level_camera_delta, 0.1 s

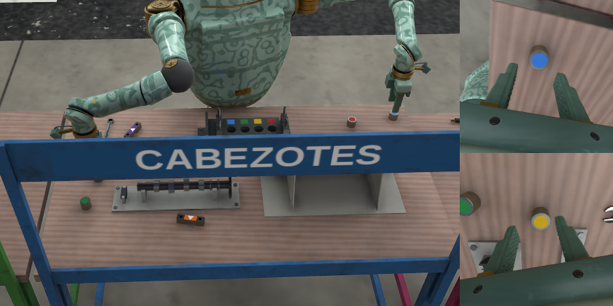R -402 1287 1245, 0 100 -1, -28 1 96, 48. L 570 1294 1550, 0 100 0, 3 0 -100, 48. Base. Camera 1359, 1 70 71, 100 -1 0

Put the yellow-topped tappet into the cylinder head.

R500501500500499500500 L500500500
